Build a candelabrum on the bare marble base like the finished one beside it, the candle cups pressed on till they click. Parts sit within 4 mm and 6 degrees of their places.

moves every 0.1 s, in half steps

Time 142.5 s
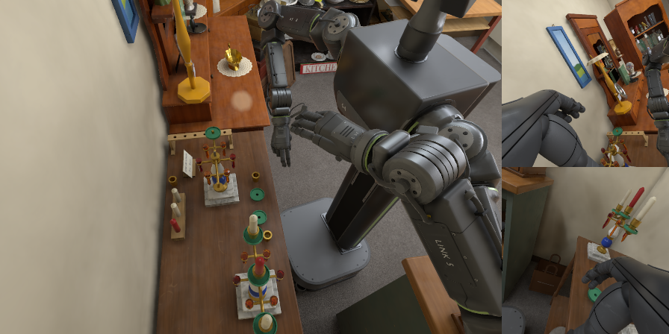C554 R533693405524596487480491402068t512499605i520579606m506580606r492534556l482533550e523621499 L533596341486587547568542440080t513510603i518411604m503410605r489410602l476412586e593614262

B485444515
B485442516
B486446515
B489454513
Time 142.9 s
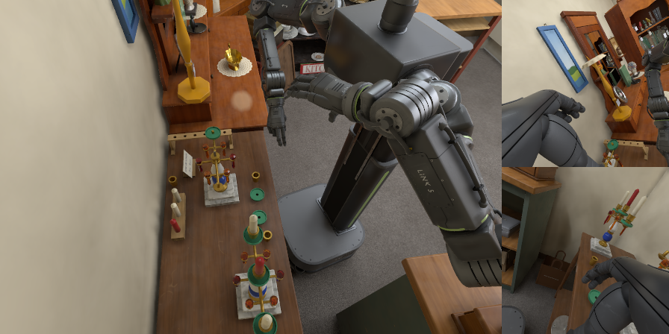C554 R531693427524596487484491402068t512499605i520579606m506580606r492534556l482533550e516621520 L534596365484588545570542443080t513510603i518411604m503410605r489410602l476412586e598614286

B491466509
B495479506
hold
hold
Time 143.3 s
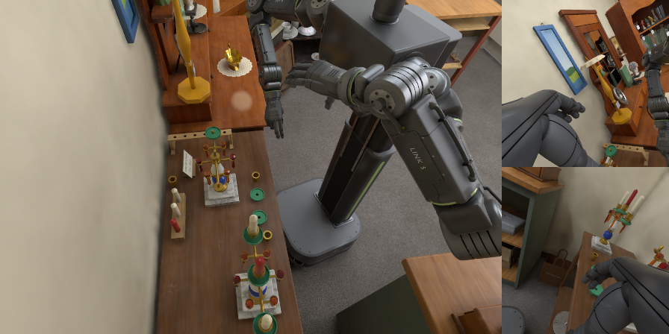C554 R530693434525596487486491401068t512499605i520579606m506580606r492534556l482533550e512622528 L533596371484588545571542444080t513510603i518411604m503410605r489410602l476412586e600614297

hold
hold
hold
hold
